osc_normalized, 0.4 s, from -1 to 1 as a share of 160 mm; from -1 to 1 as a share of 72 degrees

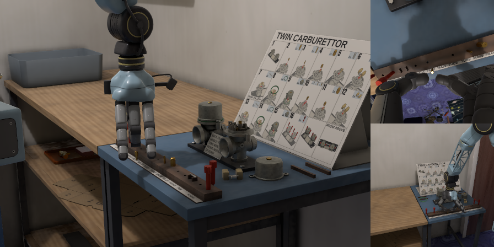R 582 218 843, 0 0 -100, -51 -86 0, 13, tips 0 -19 158, 30 122 159, 0 17 160, -30 123 159. Base. Camera -172 -953 1232, 59 77 -24, 79 -62 -3

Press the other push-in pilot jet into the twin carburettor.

[0.000, -0.005, -0.072, 0.000, 0.000, 0.000, 0.82, 0.000, 0.000, 0.000, 0.000, 0.000, 0.000, 0.000, 0.000, 0.000, 0.000, 0.000, 0.000, 0.000, 0.000, 0.000]
